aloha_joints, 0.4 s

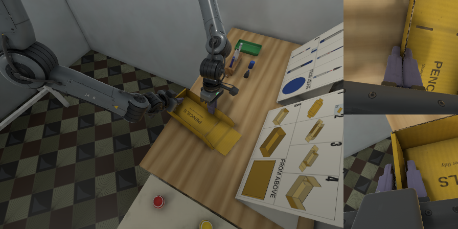R joints -2 21 -36 71 -41 -4 -6, 293 -26 826, 14 77 -63, 97 -24 -8, 22. L joints 32 5 -71 54 -31 -45 -98, 457 -10 828, 23 -10 -97, -23 -97 4, 5. Torso joints 659. Base. Camera 530 -448 1445, -30 45 -84, 86 50 -4
[0.564, 0.096, -1.232, 0.938, -0.545, -0.788, -1.708, 0.06, -0.042, 0.361, -0.636, 1.242, -0.720, -0.070, -0.098, 0.24, 0.659, 0.000, 0.000, 0.000]

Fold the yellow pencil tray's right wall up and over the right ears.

[0.564, 0.090, -1.225, 0.930, -0.556, -0.790, -1.706, 0.00, -0.067, 0.382, -0.634, 1.300, -0.697, -0.098, -0.104, 0.39, 0.659, 0.000, 0.000, 0.000]
